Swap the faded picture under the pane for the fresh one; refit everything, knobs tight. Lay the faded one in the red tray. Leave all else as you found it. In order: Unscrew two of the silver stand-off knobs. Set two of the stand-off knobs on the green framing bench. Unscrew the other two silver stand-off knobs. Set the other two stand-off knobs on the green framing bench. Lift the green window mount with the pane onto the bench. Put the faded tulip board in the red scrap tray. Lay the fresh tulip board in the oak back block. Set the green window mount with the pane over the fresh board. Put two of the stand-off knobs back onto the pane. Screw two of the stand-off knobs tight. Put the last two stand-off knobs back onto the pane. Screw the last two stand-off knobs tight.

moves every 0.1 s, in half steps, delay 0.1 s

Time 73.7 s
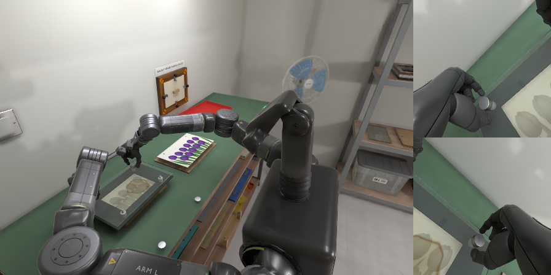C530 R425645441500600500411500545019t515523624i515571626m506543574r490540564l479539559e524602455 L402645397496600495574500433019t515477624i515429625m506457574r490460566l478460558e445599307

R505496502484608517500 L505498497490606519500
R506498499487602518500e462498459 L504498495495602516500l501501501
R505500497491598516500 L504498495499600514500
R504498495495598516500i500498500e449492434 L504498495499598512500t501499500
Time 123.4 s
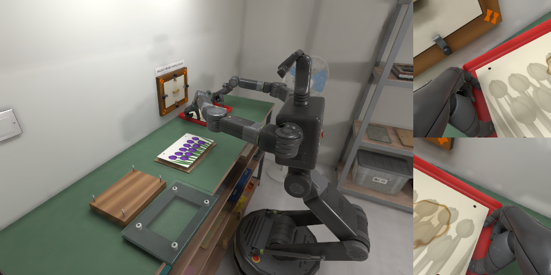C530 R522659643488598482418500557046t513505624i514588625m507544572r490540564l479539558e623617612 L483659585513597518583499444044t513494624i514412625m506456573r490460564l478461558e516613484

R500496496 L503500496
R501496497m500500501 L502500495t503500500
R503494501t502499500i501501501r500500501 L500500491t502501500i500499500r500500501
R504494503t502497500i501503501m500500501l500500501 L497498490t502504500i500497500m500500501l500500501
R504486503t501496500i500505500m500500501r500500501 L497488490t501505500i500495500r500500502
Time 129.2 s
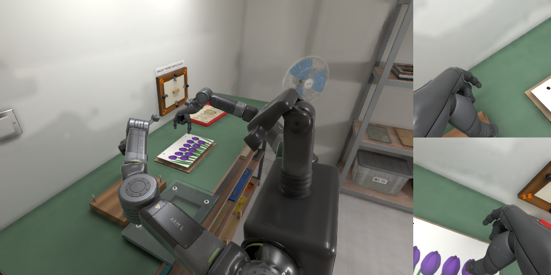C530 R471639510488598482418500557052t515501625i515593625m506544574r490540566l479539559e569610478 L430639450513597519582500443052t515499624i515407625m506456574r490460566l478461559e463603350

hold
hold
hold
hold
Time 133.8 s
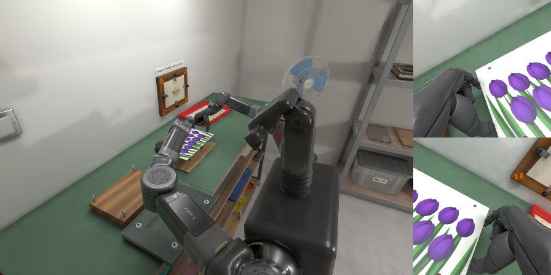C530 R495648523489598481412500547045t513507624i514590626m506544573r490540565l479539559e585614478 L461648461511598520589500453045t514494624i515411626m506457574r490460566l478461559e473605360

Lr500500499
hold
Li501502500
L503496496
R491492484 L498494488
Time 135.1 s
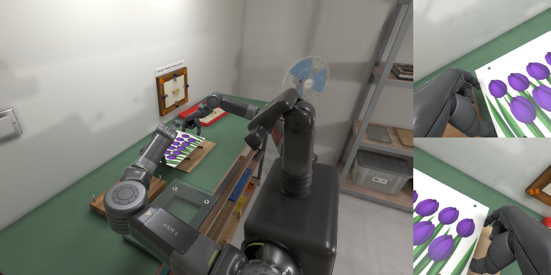C530 R482643503489598481412500547045t513507624i514590625m506544573r490540565l479539558e582613478 L449643441510597520589500454045t513494624i514412625m506457573r491460565l479461558e457602342

R450478411e462488500 L455480417500500500500
R450484413e459488500 L455486417
R450488411e456490499 L455490417e473496421
R450494411 L455492417e478498421
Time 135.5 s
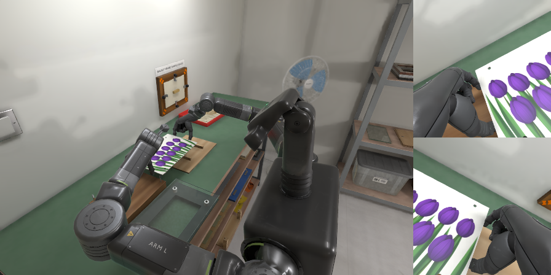C530 R472640487490598481412500547045t513507624i514590625m506544573r490540565l479539558e577611478 L440640425510597520589500454045t513494624i514412625m506457573r491460565l479461558e450602326

R450494411500498500500 L455494417e481502419
R450494411 L454496416e485504422
R450496411 L454498416
R450494411 L452496417
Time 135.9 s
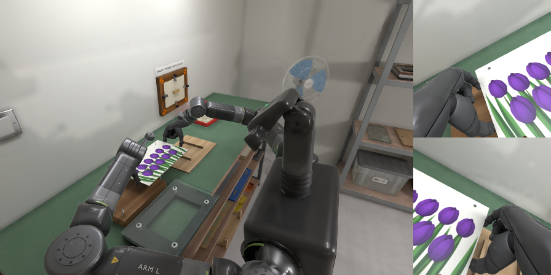C530 R463640471490598481411500546045t513507624i514590625m506544573r490540565l479539558e568610478 L431640409510597520589500454045t513494624i514412625m506457573r491460565l479461558e446602310

R450496411 L455496417
R450500413 L456500419502500499500
R451504415 L456504419
R456510419 L460512426e505510438
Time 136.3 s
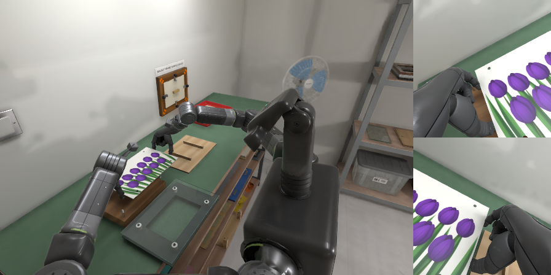C530 R453640455490598481411500546045t513507624i514590625m506544573r490540565l479539558e556610475 L421640393510597520589500454045t513494624i514412625m506457573r491460565l479461558e445604295

R462514430 L466516437500500500500e507508446
R472516449 L477516453
R482516462 L486516469
R489510476 L493510483
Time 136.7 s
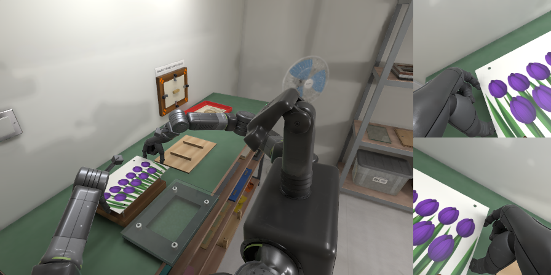C530 R446643444490598481411500546045t513507624i514590625m506544573r490540565l479539558e546611471 L414643381511597520589500455045t513494624i514412625m506457573r491460565l479461558e446606283

R494506485 L498506492
hold
hold
hold
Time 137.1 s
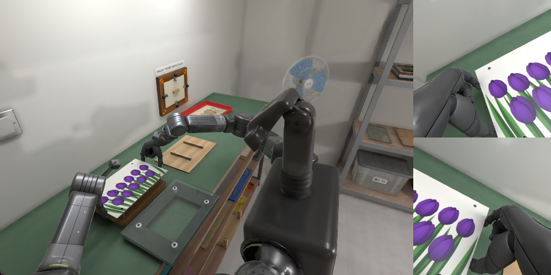C530 R445645442490598481411500546045t513507624i514590625m506544573r490540565l479539558e544612470 L413645379510597520589500455045t513494624i514412625m506457573r491460565l479461558e446608281

R500498496 L504498503
R503500496 L504500503
R503504496500500500500 L504504503
R501506497 L504506503
R500506496 L504508503
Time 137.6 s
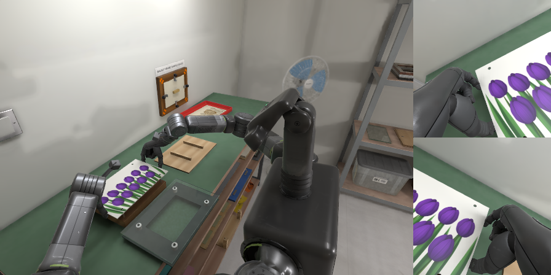C530 R445646442490598481412500547045t513507624i514590625m506544573r490540565l479539558e544612471 L413646379510597520589500455045t513494624i514412625m506457573r491460565l479461558e446608281

R500506496 L504508503
hold
L505500502501502502500
hold
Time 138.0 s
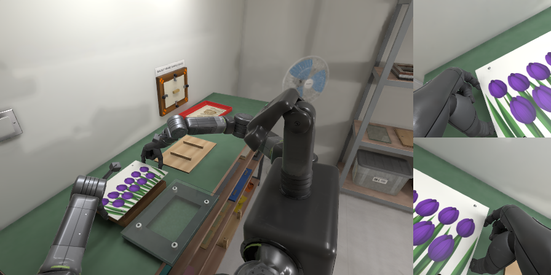C530 R445647442490598481412500547045t513507624i514590625m506544573r490540565l479539558e544613470 L413648380510597520589500455045t513494624i514412625m506457573r491460565l479461558e446609281

hold
hold
R500500496 L504498503
R501504497 L504502503500500500500
R501506497 L505504502
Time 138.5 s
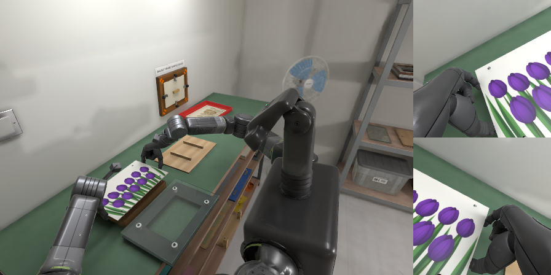C530 R445648442490598481412500547045t513507624i514590625m506544573r490540565l479539558e544613470 L413648380510597520589500454045t513494624i514412625m506457573r491460565l479461558e446609281

R501506497 L505506502
R500508496e497498499 L505506502
R502508495 L504506503
hold
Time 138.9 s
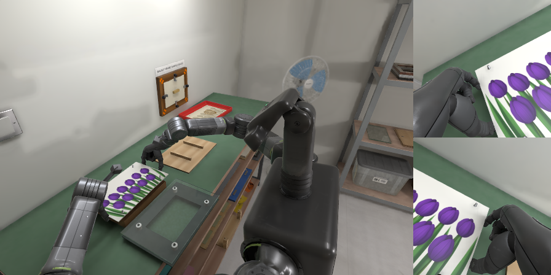C530 R445650442490598481412500547045t513507624i514590625m506544573r490540565l479539558e545614471 L413650380510597520589500454045t513494624i514412625m506457573r491460565l479461558e446610281

hold
hold
R500502496 L505504502
R500510496 L505510502
R500516496 L505516502
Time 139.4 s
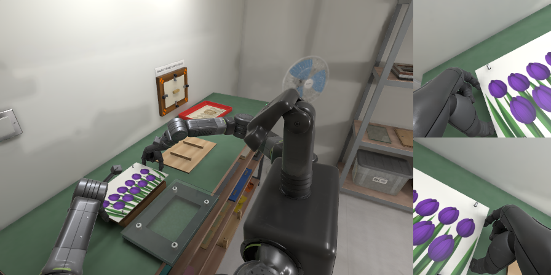C530 R445650442490598481412500547045t513507624i514590625m506544573r490540565l479539558e545613471 L413650380510597520589500454045t513494624i514412625m506457573r491460565l479461558e446610281

R500516496 L504516503
R500512496 L505512502
R500508496 L505508502
R500504496 L505502502500500500500
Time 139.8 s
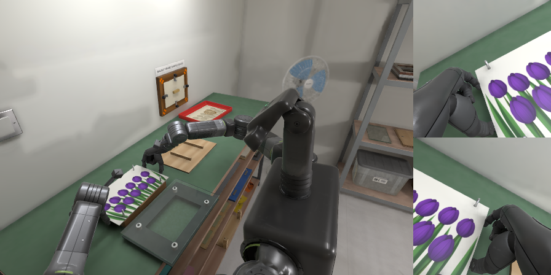C530 R445654442490598481412500547045t513507624i514590625m506544573r490540565l479539558e545615471 L413654380510597520589500454045t513494624i514412625m506457573r491460565l479461558e446612281

hold
L504498503
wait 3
R502498499t502504500i501496500m500500499r500501499 L504498500
R503498501t502506500i501493500m500500498r500500498l500500499 L503498496
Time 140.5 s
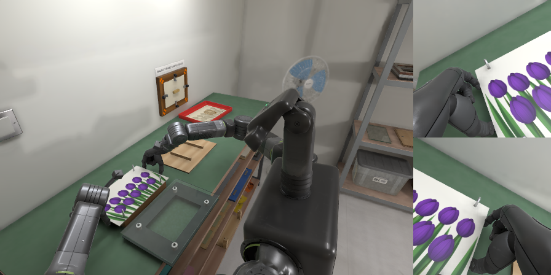C530 R445655442490598481412500547045t513507624i514590625m506544573r490540565l479539558e545616471 L413655380510598520589500455045t513494624i514412625m506457573r491460565l479461558e446612281

R505498504t502503500i501497500m500500499r500500499 L501498493t502501500i501499500
R508496507t502495500i501504500m500500501r500500501l500500501 L497496490t502504500i501496500m500500501r500500501l500500501
R510494510t501490500i500509500m500500503r500500502 L498492488t501506500i500494500m500500502
R515490510t501491500i500507500r500500502 L500488484
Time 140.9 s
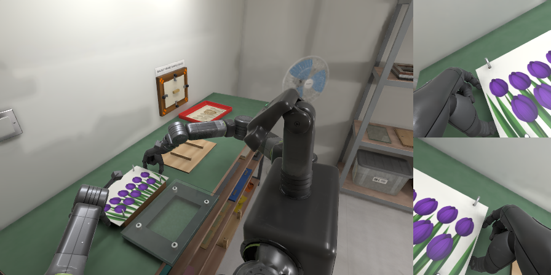C530 R446655443490598481411500546041t514509624i515587625m507544572r490540564l479539558e546616471 L413655379510597520589500454047t515495624i515411625m506457573r491460565l479461559e446612280

R530484504498500501500l500500501 L515484474502500499500e507490471
R549480494496500502500t500503500i500497500 L532480462504500498500t500497500i500505500e513488457
R574478480493500504500i500496500 L555478450505502497500i500505501m500500499
R590478469491500505500t500504500i500496500 L574478444507502496500t500492501i500509501m500500498r499500498l500500499
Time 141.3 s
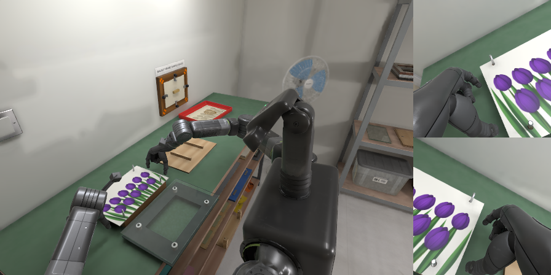C530 R451653444490597480411500546052t515501624i515593626m506544574r490540566l478539559e551615473 L415653374511597521589500454052t515499624i515408625m506457575r491460566l479461559e448611274

R602486461490500503500t500504500i500496500m500500499 L587486439509500495500t500499500i500501500m500499500r499500500l500500501
R604490457490502503500t500501500i500499500m499500500e580496518 L592490439509500495500t500497500i500504500m500499500l500499500
R606494456490502503500e583494514 L594494438509502495500t500501500i500497500m500500501r500500501l500500501
R604496457491500505500e584496509 L593498440508502493500i500498500
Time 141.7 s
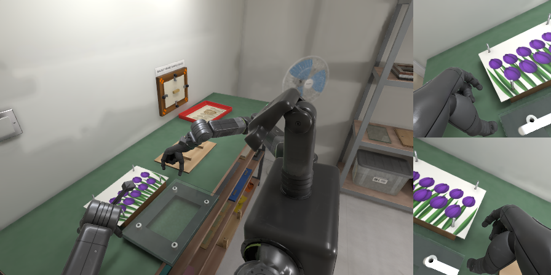C530 R469649436486596474412500547045t515506624i515588625m506544574r490540566l478539559e566615477 L431649363513596527589501454045t515494625i515414626m506456574r490460565l479461559e454611259

R598498458493500504500 L588500443508502493500t500501500
R589500463493500504500m501500500 L579500448506500494500
R567500473494500501500 L559498461505500497500
R545500482496500500500 L541498475
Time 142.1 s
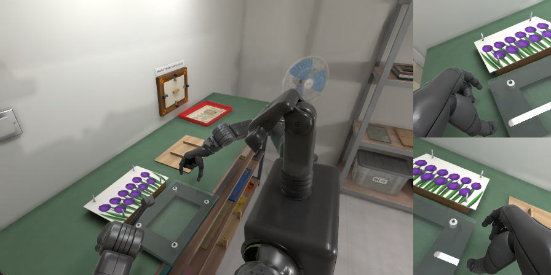C530 R489649428483594470412499548046t515506624i515588625m506544574r490540566l478539559e582615478 L448649351516593532588501453046t515495625i515412626m506456574r490460566l478461560e464612245

R522498490 L521500489501502497500
hold
hold
hold
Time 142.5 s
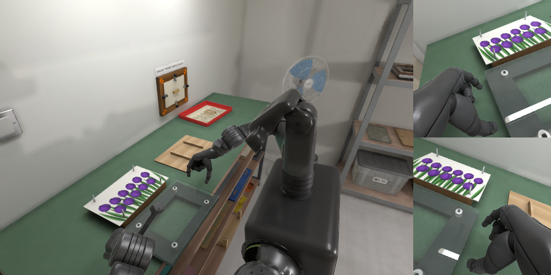C530 R495649426482593468412500548046t515506624i515588625m507544574r490540566l478539559e587615478 L454649348517593533588500453046t515495625i515412626m506456574r490460566l478461560e467612241

hold
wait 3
R501500502 L501498502
hold
R501500502 L501498502
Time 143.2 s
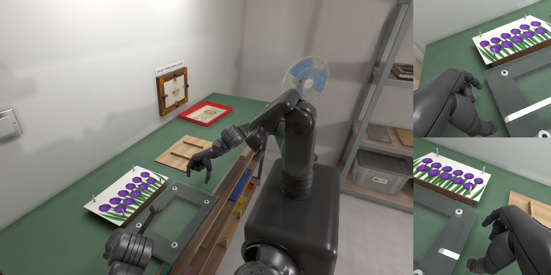C530 R495649426483593468412500548046t515506624i515588625m507544574r490540566l478539559e587614478 L453649348518593533588500453046t515495625i515412626m506456574r490460566l478461560e467612242

hold
hold
R501508497 L501510502
R500520496 L502520504
R500536491498500501500 L503536505
